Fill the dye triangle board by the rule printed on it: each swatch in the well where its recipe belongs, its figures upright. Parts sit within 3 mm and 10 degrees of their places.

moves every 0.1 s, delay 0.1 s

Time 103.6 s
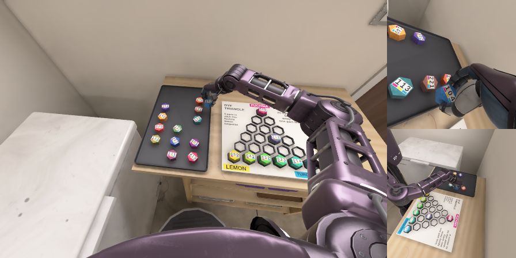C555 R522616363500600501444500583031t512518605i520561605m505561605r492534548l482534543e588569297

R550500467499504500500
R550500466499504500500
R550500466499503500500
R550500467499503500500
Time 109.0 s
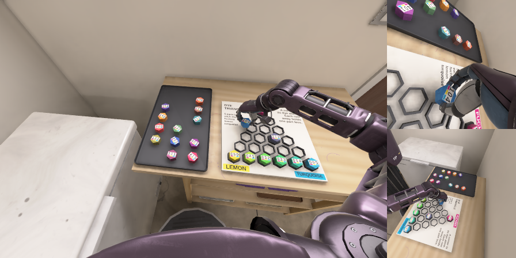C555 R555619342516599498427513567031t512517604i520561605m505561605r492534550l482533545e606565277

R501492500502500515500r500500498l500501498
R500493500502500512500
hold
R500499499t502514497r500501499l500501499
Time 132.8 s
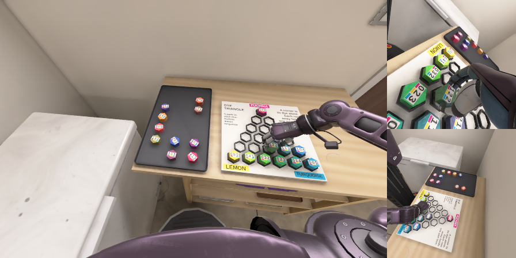C555 R575622315500600500401500511031t513517604i520560605m505561605r492535547l482535543e615557256

hold
hold
R499500501
hold
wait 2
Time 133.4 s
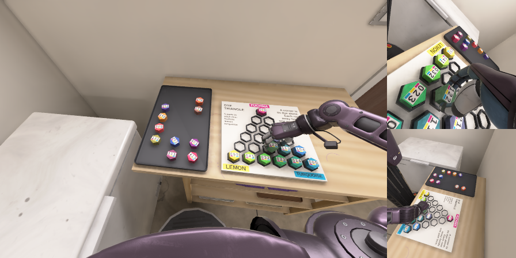C555 R575622316500600500401500511031t513517604i520560605m505561605r492535547l482535543e615557256

R498502500
R498506500
R498508500
R499507500
R499507500501500500500
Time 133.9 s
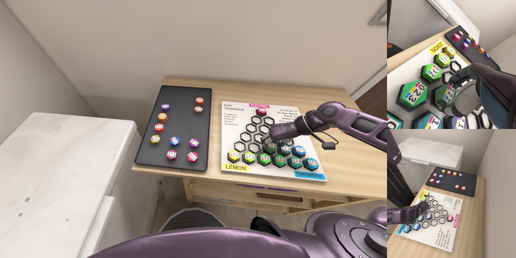C555 R574625316500600500401500511031t513517604i520560605m505561605r492535547l482535543e615558257

R499507500
hold
hold
hold
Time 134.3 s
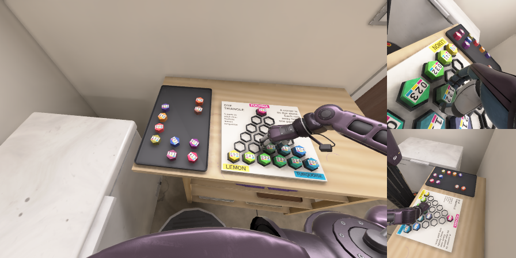C555 R574627316500600500401500511031t513517604i520560605m505560605r492535547l482535543e615558257

Rt501507499i500497499m500496499
Rt500501500i500500501m500499500
Rt500498500i500502500m500502500
Rt500496500i500505500m500505500
R499501500
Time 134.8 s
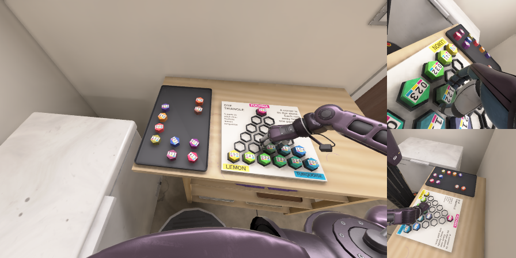C555 R574627316500600500401500511035t513514605i520563605m505562605r492535547l482535543e615558257

hold
Rm500503500r500500501l500500501
Rm500501500r500499503l500499503
R499494500l501497503
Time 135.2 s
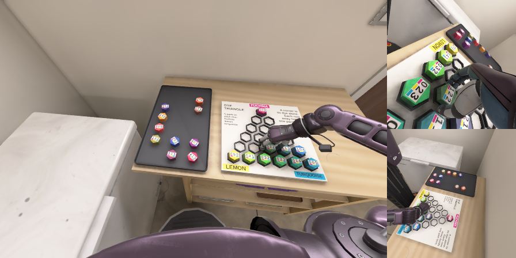C555 R574627316500600500401500511041t513512605i520565605m505566605r492535548l481535544e615558257

R499486500t500501500r500499505l500499503
R492477500l501498503
R480472501500501500500r500499503
R464474503500502500500r500500502l501499502
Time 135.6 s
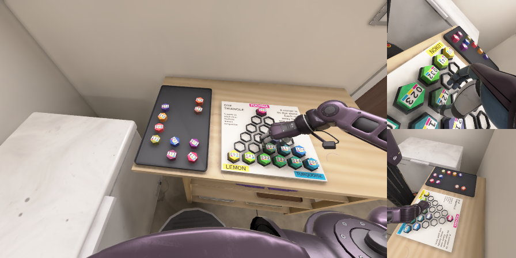C555 R571619316500600501401500512040t513513605i520565605m505566605r492534553l482532548e615557257

R451485505499503500500r500500502
R443493506500503500500l500500501
R440498506500503501500l500500501e489511530
R440499506500503501500
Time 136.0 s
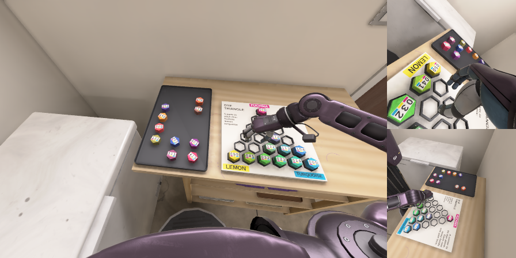C555 R554615318501600500401501515040t513513605i520565605m505566605r492533555l482532549e613559262

R439499505500503500500
R440500505500504500500l500501501
R439500505500504501500
R439500505500504501500
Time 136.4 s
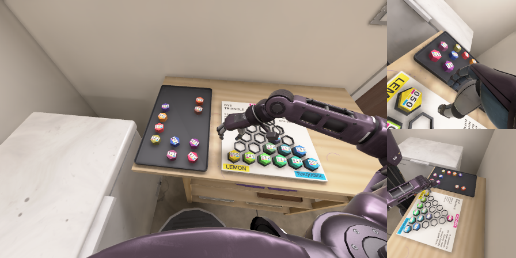C555 R531615320501600500402501519040t513513605i520565605m505566605r492534555l482533550e607564276

R439499505501503500500
R440499505501503500500e462510539
R440499505500503500500e457509538
R440500505500504501500e453509535
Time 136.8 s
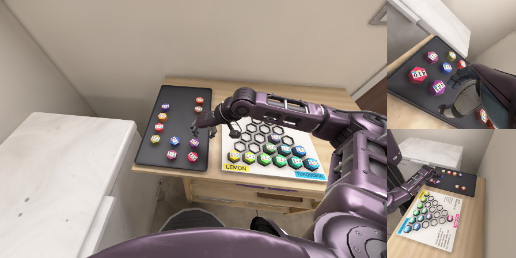C555 R504615323501600500403501524040t513513605i520565605m505566605r492534555l482533550e589570296

R440500505500504501500
R439500505501504500500
R440500505501503500500
R443503505501503500500
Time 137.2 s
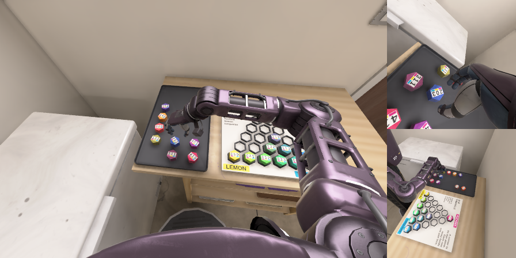C555 R481615325500600500404500529040t513513605i520565605m505566605r492534555l482533550e568574307

R445506504500503500500
R455511503500503500500
R470515502
R485514501
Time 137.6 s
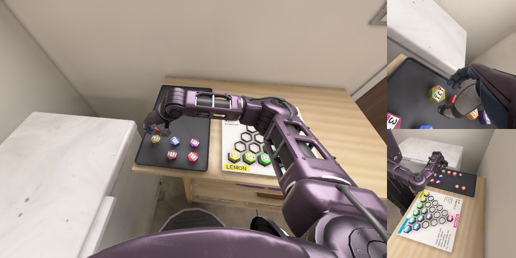C555 R463619327501600499405501532040t513513605i520565605m505566605r492534555l482533550e552577311

R495508500
hold
hold
hold
hold
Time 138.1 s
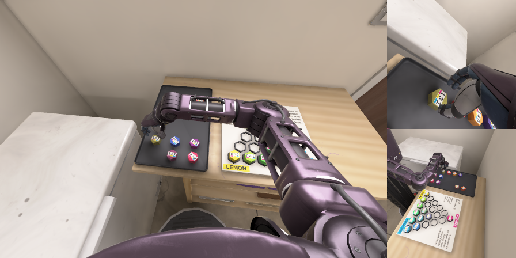C555 R462621327500600500405500532040t513513605i520565605m505566605r492534555l482533550e550579311

hold
hold
R500500499
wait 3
R500505499500501500500
R500511498
R499516499
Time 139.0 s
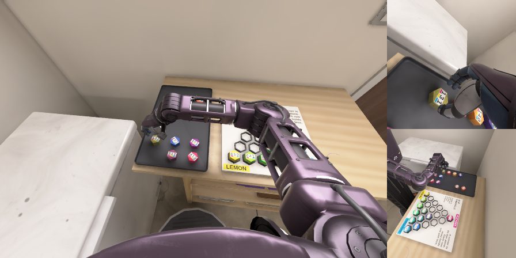C555 R462623327500600500406500533040t513513605i520565605m505566605r492534555l482533550e550580310

R499516499
R499513499
R499508499
R499504499
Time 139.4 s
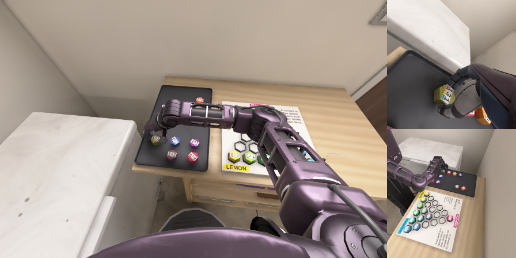C555 R462628327500600500406500533040t513513605i520565605m505566605r492534555l482533550e550583309

hold
hold
hold
Rt500511500i500489500m500489500
Rt500504500i499498500m500498500
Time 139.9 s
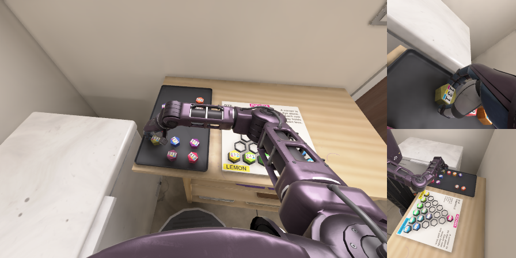C555 R462629327500600500406500533036t513515605i520563605m505564605r492534555l482533550e550583309

Rt500504500i500496500m500497500
Rt500505499i499498499m500499499
Rt500510498i500494499m500495499r500501499l500500498
Rt501514497i499492499m500493498r500500497
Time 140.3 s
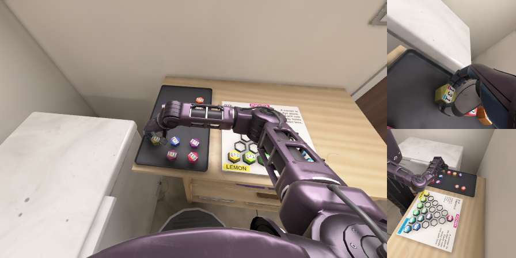C555 R462629327500600500406500533032t513517605i520562605m505562605r492534555l482533550e550583309

R499495499t501514497
R499486499t501514497i499492498m499492498r500500498l501500498e501490504
R506476499r500500498e508485505
R517469498501499500500r500500498l501500498e519481504
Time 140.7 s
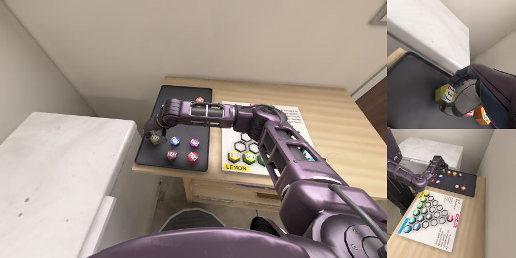C555 R463624327500600500406500533031t513518605i520561605m505561605r492534552l483533547e551580310

R532472496500498500500
R546481495500497500500m500494498r499500498l500500498
R555492494500496500500
R558497494500496500500
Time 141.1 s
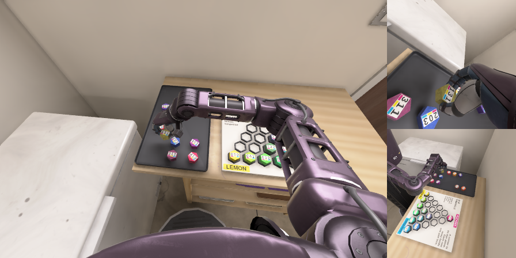C555 R479616325500600501404500529031t513517605i520561605m505561605r492534549l482533545e567575307

R558499493499496500500i499493499r500501498l500500498
R558500493499496499500
R558500493500496499500
R558500493500496499500
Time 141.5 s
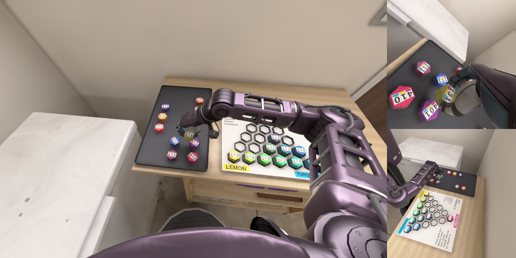C555 R502616323500600501403500525031t513517605i520561605m505561605r492534548l482533543e587572297

R558500493500496500500
R559500494499496500500
R559500494499496500500
R558500494500496499500
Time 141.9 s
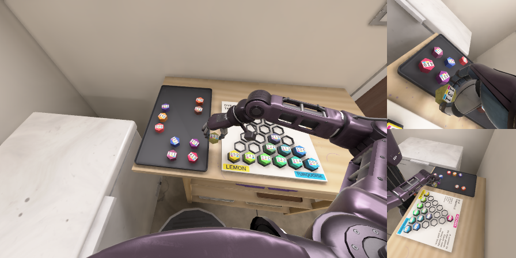C555 R525616321499600500402499519031t513517605i520561605m505561605r492534548l482533543e603567281

R558501494500496499500
R558501494500496499500
R557503495499496500500
R554506495499496500500
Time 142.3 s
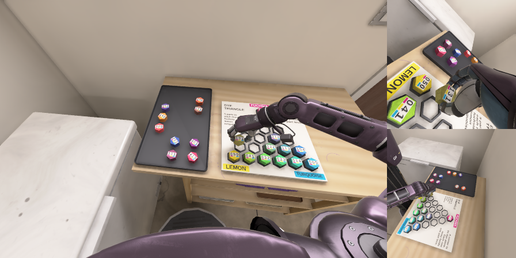C555 R546616319500600501401500515031t513517605i520561605m505561605r492534548l482533543e610563270

R542510495
R526515497500498499500
R512514498
R503508500
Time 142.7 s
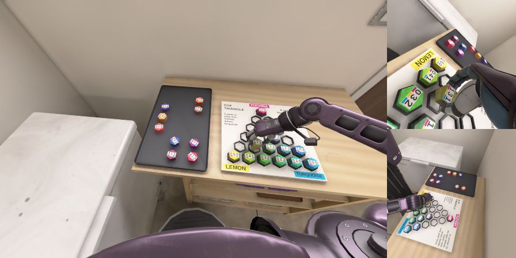C555 R561622317499600500401499511031t513517605i520561605m505561605r492534548l482533543e613560261

hold
hold
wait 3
R498500500
hold
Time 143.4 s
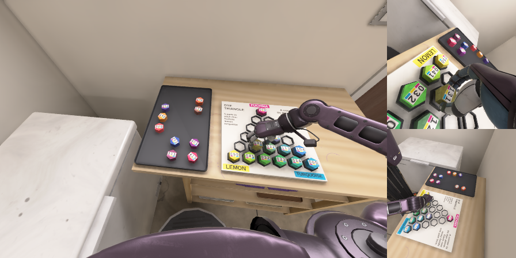C555 R561622317500600500401500511031t513517605i520561605m505561605r492534548l482533543e613560261

hold
R499499500
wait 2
R498503500
R498506500
R499508500
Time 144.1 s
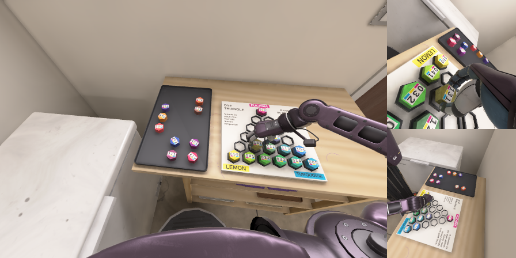C555 R561623317500600500401500511031t513517605i520561605m505561605r492534548l482533543e613561262

R499507500
R499507499
R499507499
hold
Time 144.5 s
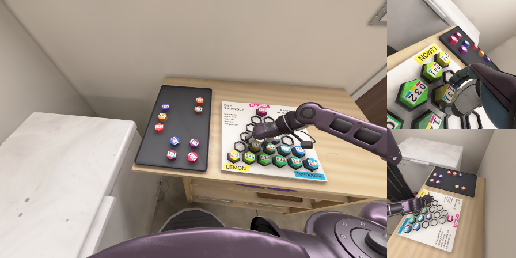C555 R561626317500600500401500511031t513517605i520561605m505561605r492534548l482533543e613561262

hold
hold
Rt500507499i500496500m500497500r500501500l500501500
Rt500499500i500499500m500499500r500500499l500500501
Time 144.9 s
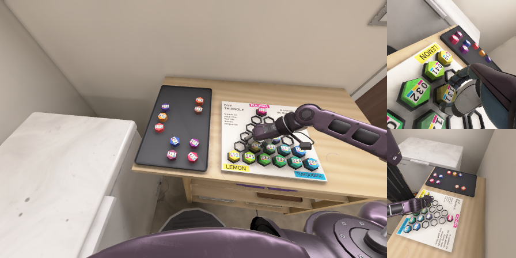C555 R561627317500600500401500511031t513517605i520561605m505561605r492535548l482533543e613562263

Rt500498500i500502500m500502500r500499500l500499500
Rt500496500i500505500m500504500r500499500l500499500
Rm500504500
hold
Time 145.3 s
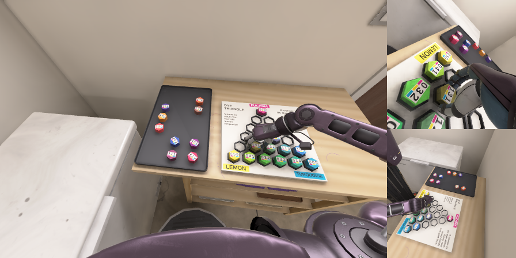C555 R561627317500600500401500511039t512513605i520565606m505564605r492534548l482533544e613562262

Rr500500502l501500502
Rr500501504
R499495500r500500504l501500505
R499486500
R492477503500501500500r500500502
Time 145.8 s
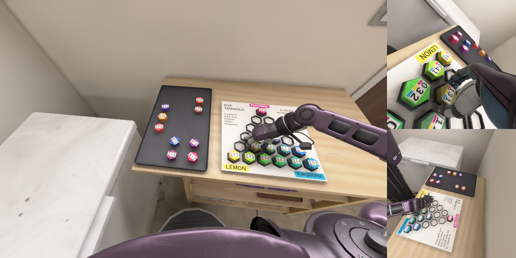C555 R561626317500600500401500511041t512512605i520566606m505565605r492534551l482533547e613561262

R480471507500502500500r500500502e498493509
R465476513500503500500l500500501e493500520
R453485519500505500500r500500502l500500501e487506531
R446494522500506500500l500500501
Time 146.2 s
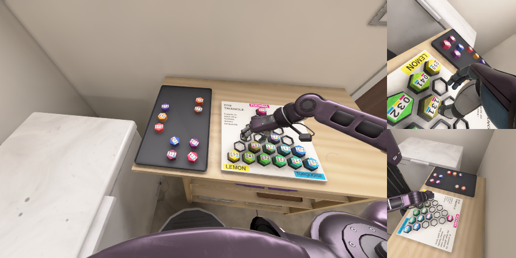C555 R552616321500600500401500514041t512512605i520566606m505565605r492534554l482533549e610561269

R444498523500506500500r500500502
R442499523501506500500
R443499523501506500500
R443500523501507500500
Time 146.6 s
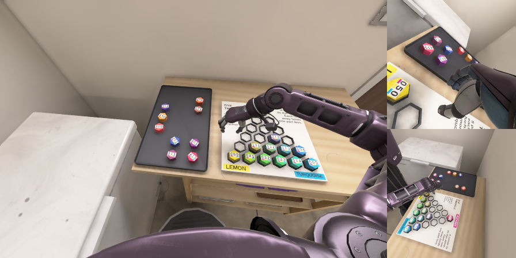C555 R530615330500600500403500522041t512512605i520566606m505565605r492534556l482533550e600566286

R444500522500507500500
R444500522500506500500
R443500522501506500500e457503534
R442500523501506500500
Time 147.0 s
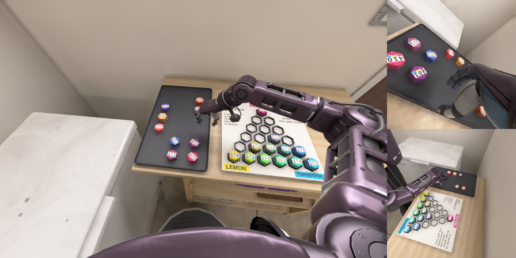C555 R508615339501600499405501531041t512512605i520566606m505565605r492534556l482533550e584569300

R444499523501506500500
R444500522501507501500
R444501522501507501500
R446503521501506500500
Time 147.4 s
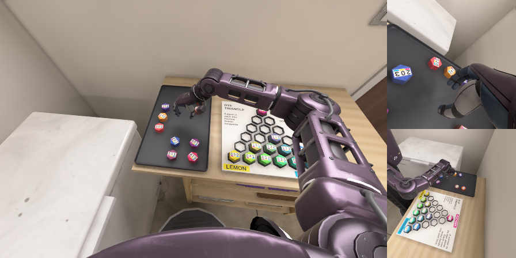C555 R486615348500600499408500539041t512512605i520566606m505565605r492534556l482533550e564570310

R448506521501506500500
R458511517501505500500
R472515511
R485514505501502500500
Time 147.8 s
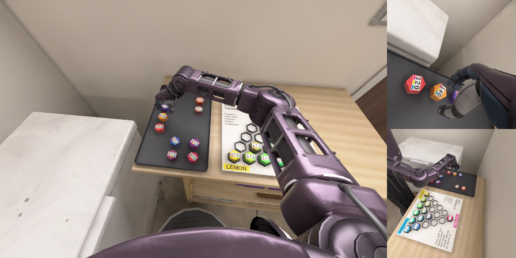C555 R468618356500600499411500545041t512512605i520566606m505565605r492534556l482533550e545572313

R495508502
R499503500
hold
hold
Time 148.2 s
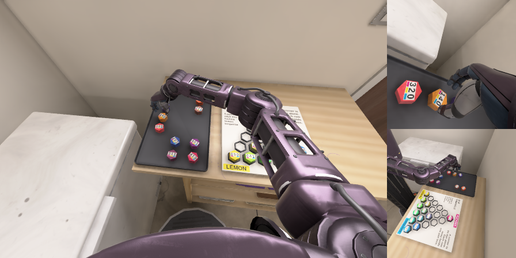C555 R465621357500600500411500546041t512512605i520566606m505565605r492534556l482533550e543573313

hold
hold
hold
R500499498
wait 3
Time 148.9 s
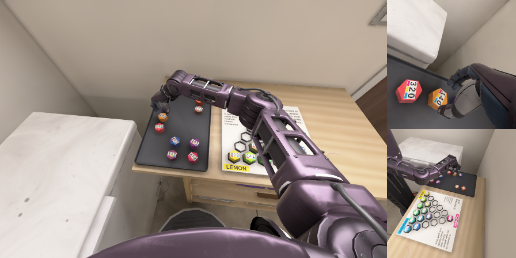C555 R465621357500600500411500546041t512512605i520566606m505565605r492534556l482533550e544573313

R499506499
R499512499
R499516499500501500500
R499515499e498504499
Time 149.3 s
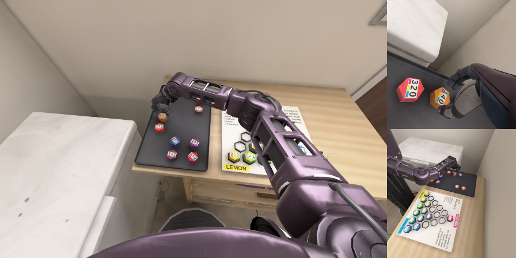C555 R465625357500600500412500547041t512512605i520566606m505565605r492534556l482533550e543575313

R500512499
R500508499
R500505499
hold
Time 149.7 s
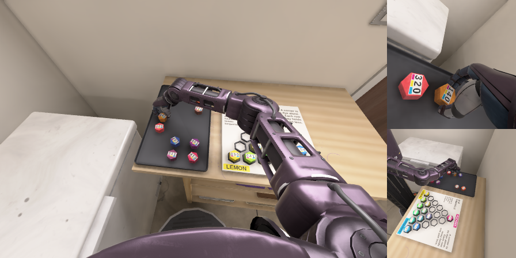C555 R466629357500600500412500547041t512512605i520566606m505565605r492534556l482533550e543576312

hold
hold
Rt500512500i500489500m500489500
Rt500505500i500497500m500498500
Rt500504500i500496500m500496500
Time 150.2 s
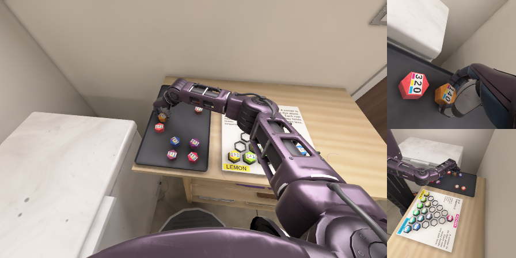C555 R466629357500600500412500547033t512516605i520561606m505561606r492534556l482533550e543576312

Rt501505499i499497499m500498499
Rt501510498i499493499m500495499r500500498l500500498
Rt501515497i499491498m500493498
R499494499r500500497l501500498
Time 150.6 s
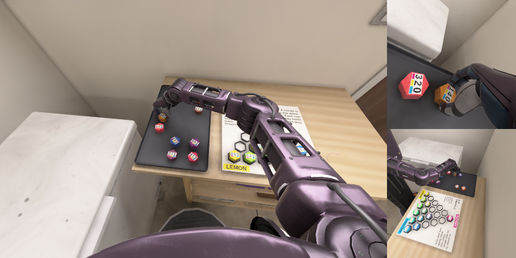C555 R466629357500600500412500547031t513517605i520561606m505561605r492534554l482533549e543576312

R499485499t501515497i499491498m500492498l501501498
R505476496500499500500r500500498
R517470491500497500500r500500498l500500498
R531472484500496500500
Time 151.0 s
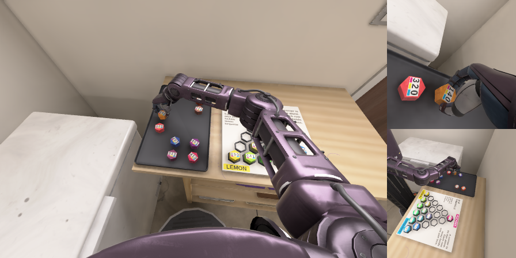C555 R468621356500600500411500546031t512517605i520560606m506560605r492534552l483533546e547572313

R544481478500494500500m499494498r500500498l500500498
R552492475500493500500
R555497473499493500500r500500498l500501498
R555499473499493499500e555495478
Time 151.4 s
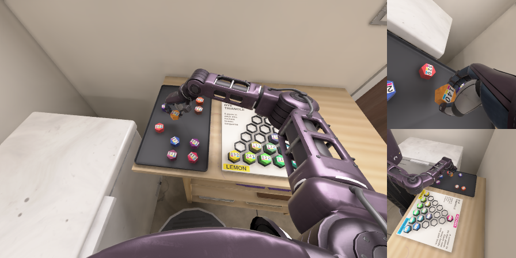C555 R487616347499600501408499538031t512517605i520560606m505560605r492534550l482534544e568571308

R554500473499492499500r499501498e552493475
R553500473499492499500
R554501473499492500500
R555500473499492500500
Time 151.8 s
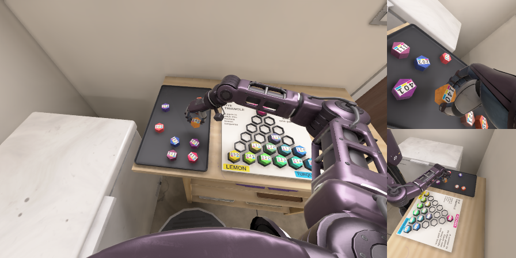C555 R508616337500600501404500529031t512517605i520560606m505560605r491535548l482534544e587568298

R555500473500492500500
R554500473500493499500
R555501473499493499500
R554503474499493500500
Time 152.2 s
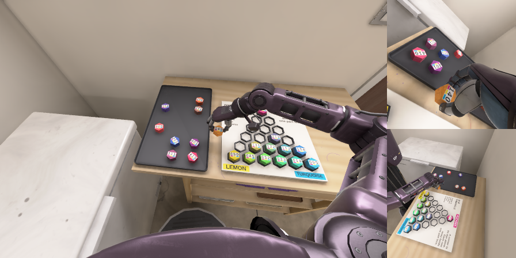C555 R530616327500600501402500519031t512517605i520560606m505560605r491535548l482534544e603565282

R550506476499493500500
R540511480500494500500
R525516487499496499500
R512515494
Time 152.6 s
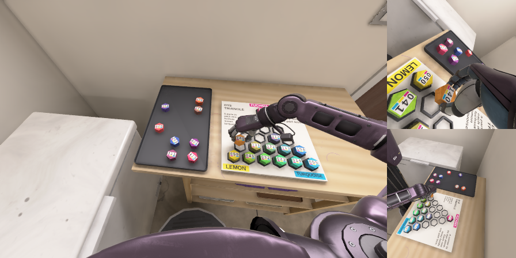C555 R545619320499600501401499512031t512517605i520560606m505560605r491535548l482534544e609563271

hold
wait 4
R499500500
R498500500
hold
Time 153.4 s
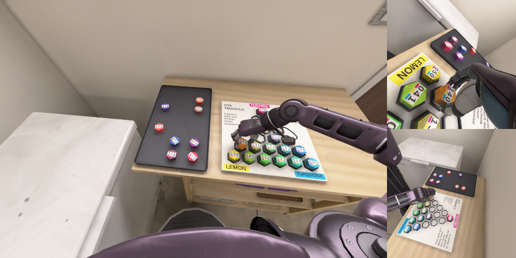C555 R547622319500600500401500511031t512517605i520560606m505560605r491535548l482534544e610563269

hold
hold
R499503501
R498506501500499500500
R498508501
